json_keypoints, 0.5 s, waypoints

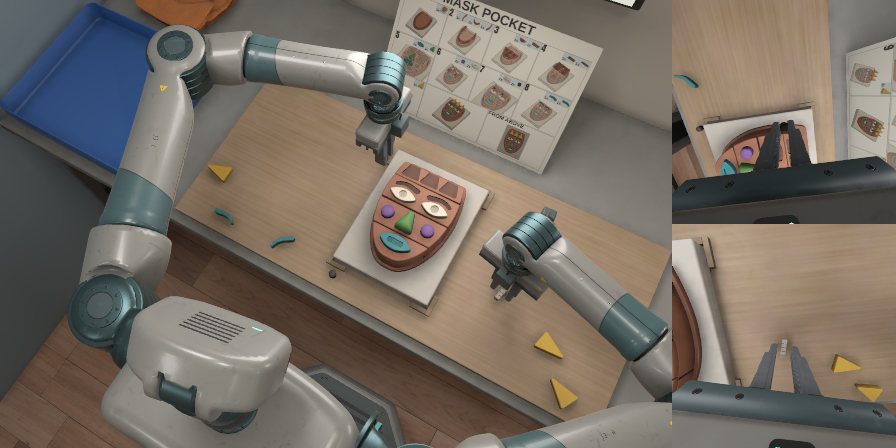R 506 -228 54, -1 0 -100, -24 -97 0, 25. L 619 102 137, 1 0 -100, 100 0 1, 15. Base. Camera 66 -211 1264, 30 26 -92, 51 -86 -8
{"right": {"points": [506.6, -227.9, 173.9, 511.3, -206.0, 53.8, 500.5, -250.1, 53.9]}, "left": {"points": [617.7, 102.1, 257.4, 636.0, 102.4, 137.6, 601.4, 102.6, 137.3]}, "base": [0.0, 0.0, 0.000]}

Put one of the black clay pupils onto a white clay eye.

{"right": {"points": [506.7, -228.8, 173.5, 511.4, -206.8, 53.5, 500.6, -250.9, 53.6]}, "left": {"points": [573.9, 34.1, 259.5, 588.6, 34.0, 139.4, 559.0, 34.4, 139.5]}}
